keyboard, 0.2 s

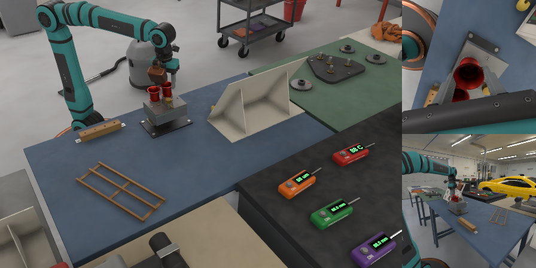R -152 855 1414, 0 100 -1, 96 0 -29, 54. Base. Camera 1030, 0 62 78, 100 0 0

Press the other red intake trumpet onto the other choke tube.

> f4 x10
